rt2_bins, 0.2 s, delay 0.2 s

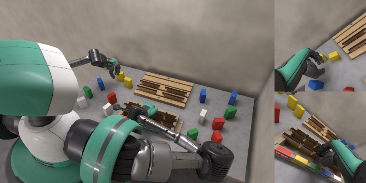R 374 -123 53, 10 -1 -100, 99 -4 10, 3, tips 15 41 124, 24 59 125, 6 60 125, -10 42 56, -22 42 51. L 540 142 118, -1 0 -100, -100 0 1, 18, tips 15 -30 125, 24 -63 126, 6 -63 125, -10 -40 66, -22 -39 59. Base. Camera -146 -391 882, 59 34 -73, 42 -90 -8

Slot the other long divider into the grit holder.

0 130 126 148 128 128 128 218 128 123 128 128 132 128 128 132 128 128 128 128 128 127 129 134 88 116 128 128 128 207 128 128 128 128 128 128 128 128 128 128 128 128 128 128 128 128 128 128
